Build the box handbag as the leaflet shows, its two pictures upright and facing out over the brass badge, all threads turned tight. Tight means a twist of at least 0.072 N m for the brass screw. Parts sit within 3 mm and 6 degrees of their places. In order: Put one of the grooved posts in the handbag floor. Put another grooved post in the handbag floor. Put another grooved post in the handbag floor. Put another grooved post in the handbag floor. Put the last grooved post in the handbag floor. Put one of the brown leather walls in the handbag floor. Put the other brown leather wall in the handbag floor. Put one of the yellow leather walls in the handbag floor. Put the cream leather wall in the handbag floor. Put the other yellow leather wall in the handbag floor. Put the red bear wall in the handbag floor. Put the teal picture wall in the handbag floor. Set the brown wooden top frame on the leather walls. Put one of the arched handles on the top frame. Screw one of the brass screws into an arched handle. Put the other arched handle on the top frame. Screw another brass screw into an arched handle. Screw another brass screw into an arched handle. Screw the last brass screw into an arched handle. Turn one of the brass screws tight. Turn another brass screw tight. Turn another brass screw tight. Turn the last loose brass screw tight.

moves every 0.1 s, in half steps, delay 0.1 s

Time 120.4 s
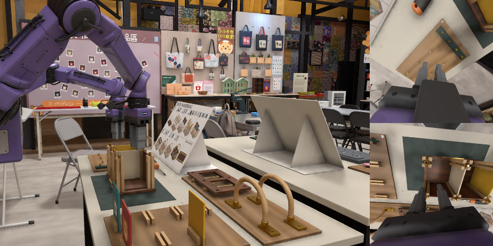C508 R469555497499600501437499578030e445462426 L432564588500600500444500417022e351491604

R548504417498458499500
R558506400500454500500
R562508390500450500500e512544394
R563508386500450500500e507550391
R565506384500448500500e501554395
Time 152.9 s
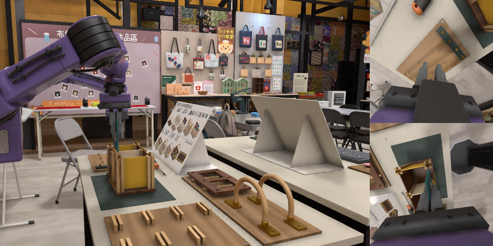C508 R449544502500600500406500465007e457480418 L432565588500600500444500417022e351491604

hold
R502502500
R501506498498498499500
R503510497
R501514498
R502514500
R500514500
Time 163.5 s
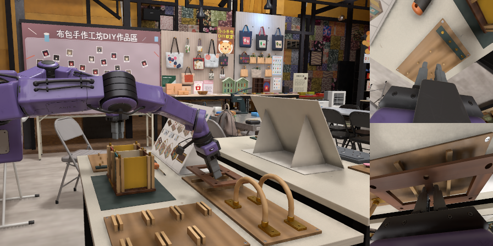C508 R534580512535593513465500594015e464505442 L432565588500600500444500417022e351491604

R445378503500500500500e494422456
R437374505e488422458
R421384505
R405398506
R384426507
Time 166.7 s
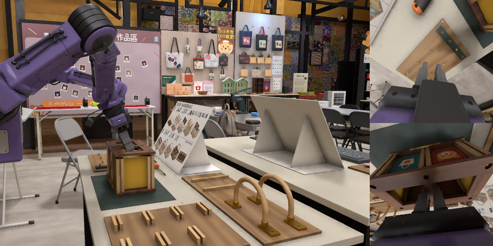C508 R458561518534593513464500593015e451471438 L432564588500600500444500417022e351491604

R500514500e507510502
R500510500
R500508498500500500500
hold
hold
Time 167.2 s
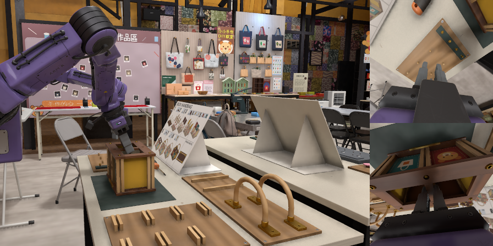C508 R458563518535593514464500593015e452471438 L432564588500600500444500417022e351491604

hold
R500502500
R500494500
R500484500
R500474498
R498470499
R500476498
R500486500
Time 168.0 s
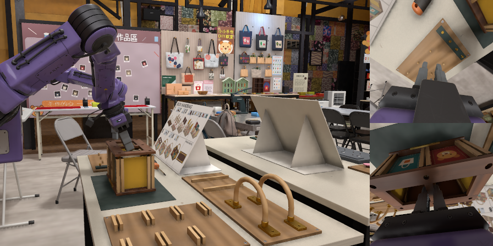C508 R458559518534593513463500593015e451470437 L432564588500600500444500417022e351491604

hold
hold
R498498500
hold
hold
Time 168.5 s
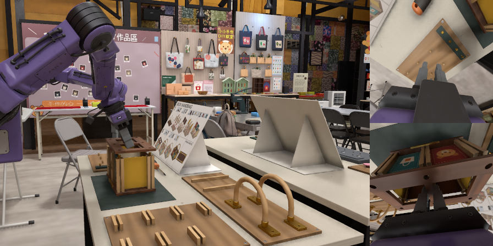C508 R458558518534593513464500593015e451469436 L432564588500600500444500417022e351491604

hold
hold
R500504500
R500508500
R500512500
R502514500
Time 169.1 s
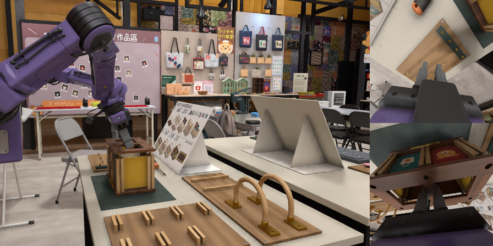C508 R457559518534593513464500593015e451470437 L432564588500600500444500417022e351491604

R502514500
R500514500e507510504
R500514500
R500514500
R500510500
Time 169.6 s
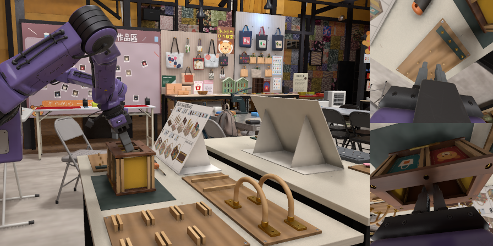C508 R458562518534593513463500593015e452471438 L432564588500600500444500417022e351491604

hold
hold
R500502498500500500525
hold
hold
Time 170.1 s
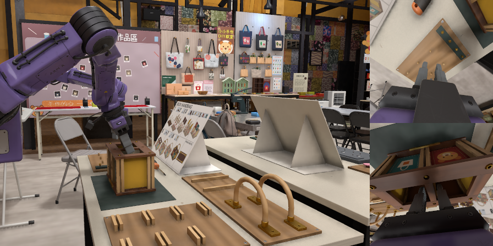C508 R458563518535593513464500593040e452471438 L432564588500600500444500417022e351491604

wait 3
R500490500
R500478500
R502462500
R505454495500498500500
R516456488498494500500e498494467
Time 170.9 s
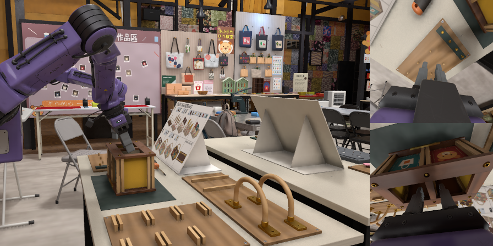C508 R458560518535593513463500593040e451469436 L432564588500600500444500417022e351491604

R524466482496488499500e507504461
R535478475494484499500
R542486469494482499503
R543492467494482499500
R542496467494480499500
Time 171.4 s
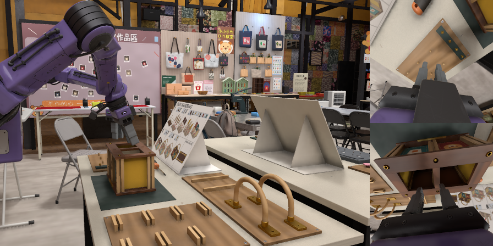C508 R463554514533593514456503590043e453471428 L432564588500600500444500417022e351491604

R550496461491474498500
R564496452489468498500e517534434
R584496437487462499500e518546420
R596496428487460499504e516552414
R597496425487462499500e509548420
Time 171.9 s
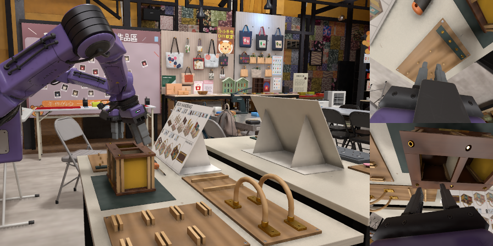C508 R475553504531594514438508578043e456478414 L432565588500600500444500417022e351491604

R592498431489464498500e504542431
R578500440489468498500e501536446
R568500449489470498500e500530459
R568502449487466499500e502530465
R575502443487462497503e500532467
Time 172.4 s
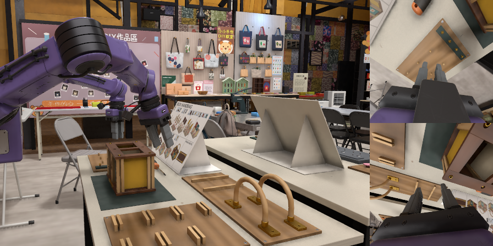C508 R492553492528595515422514561047e456485403 L432564588500600500444500417022e351491604

R587504434485456497500e500534465
R596506428485454497500e501536469
R603506422485452497500e502534475
R605508421485452497500e504532483
R606508419485450497500e506530490
